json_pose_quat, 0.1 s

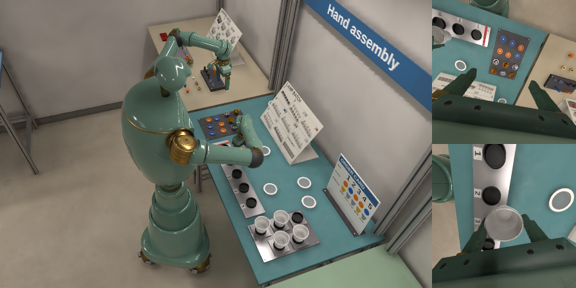R 403 -29 130, -2 1 -100, 93 37 -1, 72. L 402 281 373, 1 0 -100, -6 100 0, 110. Base. Camera -169 -1174 1547, 24 64 -73, 94 -33 2
{"right": {"position": [0.403, -0.029, 0.130], "rotation": [0.008, -0.562, -0.827, 0.002], "gripper": 0.072}, "left": {"position": [0.402, 0.281, 0.373], "rotation": [0.005, -0.028, 1.000, 0.000], "gripper": 0.110}, "base": [0.000, 0.000, 0.000]}

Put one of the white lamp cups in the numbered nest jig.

{"right": {"position": [0.385, 0.024, 0.129], "rotation": [0.007, -0.569, -0.822, -0.002], "gripper": 0.066}, "left": {"rotation": [0.005, -0.028, 1.000, -0.001]}}
